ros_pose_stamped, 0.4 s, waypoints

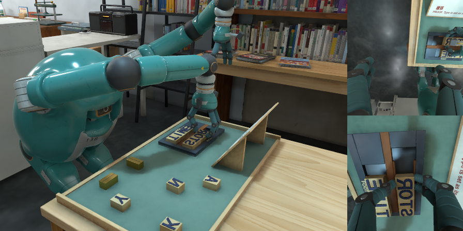R 515 128 782, 1 -1 -100, 100 1 1, 35, tips 0 -27 145, 12 25 146, -12 25 146. L 464 340 974, 0 0 -100, 0 -100 0, 126, tips 0 75 145, 12 -74 147, -12 -74 147. Base. Camera 953 -725 1242, -51 77 -39, 83 56 1
right_pose: {position: {x: 0.5153, y: 0.1279, z: 0.7823}, orientation: {x: 0.704, y: 0.710, z: 0.000, w: 0.006}}
right_gripper: {position: 0.0346}
right_thumb: {thumb_x: 0.0000, thumb_y: -0.0266, thumb_z: 0.1449}
right_index: {index_x: 0.0115, index_y: 0.0252, index_z: 0.1463}
right_middle: {middle_x: -0.0115, middle_y: 0.0250, middle_z: 0.1462}
left_pose: {position: {x: 0.4643, y: 0.3404, z: 0.9736}, orientation: {x: 1.000, y: 0.000, z: 0.000, w: 0.000}}
left_gripper: {position: 0.1261}
left_thumb: {thumb_x: 0.0000, thumb_y: 0.0751, thumb_z: 0.1454}
left_index: {index_x: 0.0115, index_y: -0.0741, index_z: 0.1465}
left_middle: {middle_x: -0.0115, middle_y: -0.0741, middle_z: 0.1465}
base: {forward: 0.0000, left: 0.0000, turn_left: 0.000}

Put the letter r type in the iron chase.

right_pose: {position: {x: 0.5163, y: 0.1265, z: 0.7783}, orientation: {x: 0.704, y: 0.710, z: 0.000, w: 0.006}}
right_gripper: {position: 0.0199}
right_thumb: {thumb_x: 0.0000, thumb_y: -0.0186, thumb_z: 0.1429}
right_index: {index_x: 0.0115, index_y: 0.0182, index_z: 0.1453}
right_middle: {middle_x: -0.0115, middle_y: 0.0180, middle_z: 0.1452}
left_pose: {position: {x: 0.4644, y: 0.3401, z: 0.9737}, orientation: {x: 1.000, y: 0.000, z: 0.000, w: 0.000}}
base: {forward: -0.0001, left: 0.0000, turn_left: 0.000}
